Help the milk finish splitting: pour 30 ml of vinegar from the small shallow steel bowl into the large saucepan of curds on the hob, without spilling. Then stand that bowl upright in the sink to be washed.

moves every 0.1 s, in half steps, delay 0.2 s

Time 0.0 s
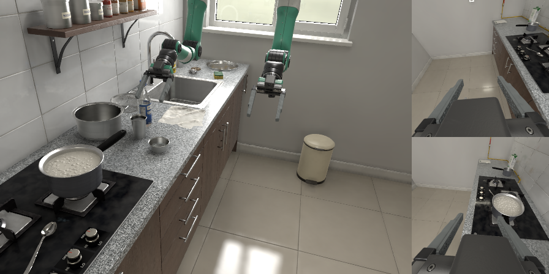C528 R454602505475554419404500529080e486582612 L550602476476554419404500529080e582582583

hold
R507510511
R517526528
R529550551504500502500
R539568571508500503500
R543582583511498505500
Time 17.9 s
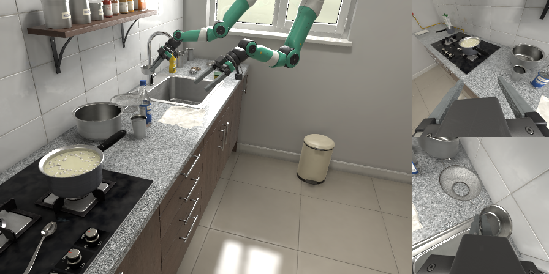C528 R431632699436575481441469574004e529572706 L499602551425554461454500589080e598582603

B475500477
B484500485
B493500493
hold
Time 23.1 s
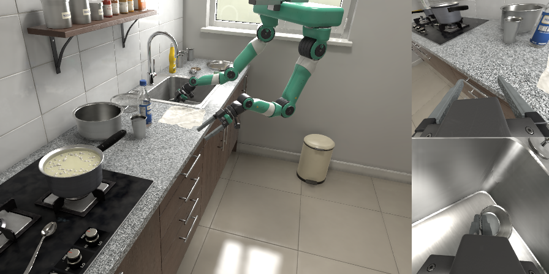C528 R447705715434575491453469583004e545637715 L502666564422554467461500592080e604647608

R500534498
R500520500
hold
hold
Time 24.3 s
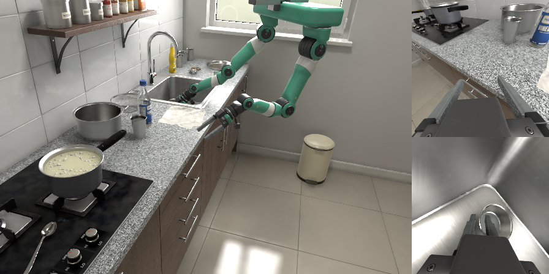C528 R448713714434575493456469584030e540634714 L502666564422554467461500592080e604647608

R500496498
R502484496
R505464492
R507432491499500506500
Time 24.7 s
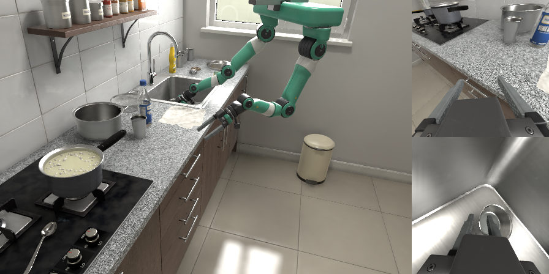C528 R448712714434575493456469584030e541634714 L502666564422554467461500592080e604647608

R505402490501500512540
R497384494501500524540
R486376497504500537540
R474376501503500545540
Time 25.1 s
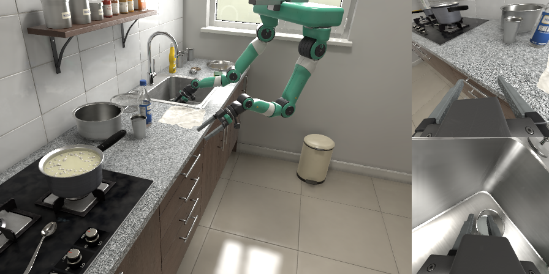C528 R448702713431572493457467584030e548639713 L502666564422554467461500592080e604647608

R467380505505500547534
R465394506504500541500
R467414506503500532500
R477446506502500520500
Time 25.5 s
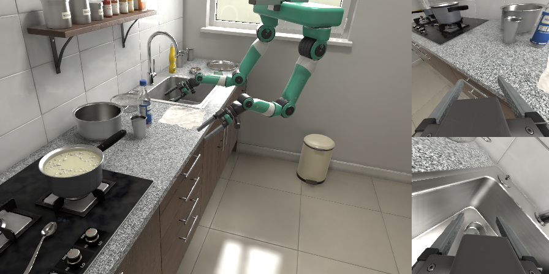C528 R444680713415553495467455583080e557644712 L502666564422554467461500592080e604647608

hold
hold
R500496500500500502500
hold
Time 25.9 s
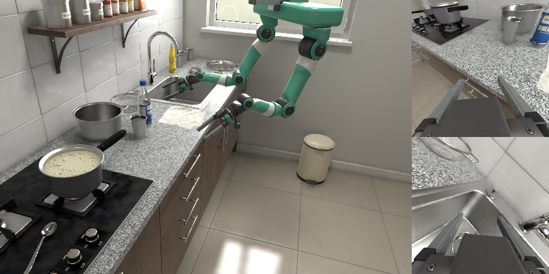C528 R441673714411545495471452583080e557644712 L502666564422554467461500592080e604647608

R500500500
hold
hold
hold
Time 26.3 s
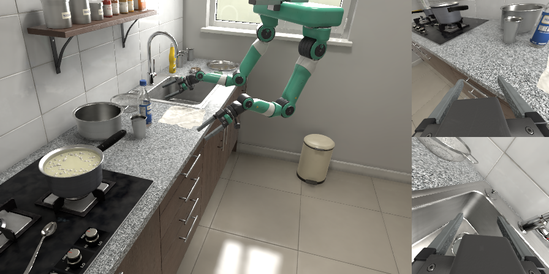C528 R441673714411545495472452583080e557644712 L502666564422554467461500592080e604647608

hold
hold
hold
hold
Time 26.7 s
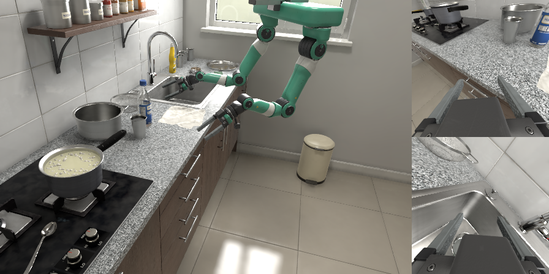C528 R441673714411545495472452583080e557644712 L502666564422554467461500592080e604647608

hold
hold
hold
hold
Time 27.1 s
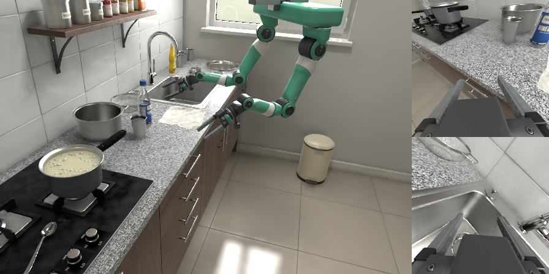C528 R441673714411545495472452583080e557644712 L502666564422554467461500592080e604647608

hold
hold
hold
hold
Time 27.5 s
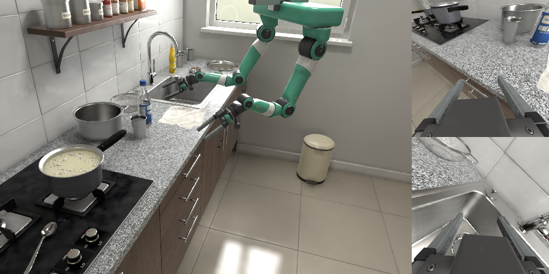C528 R441673714411545495472452583080e557644712 L502666564422554467461500592080e604647608

done
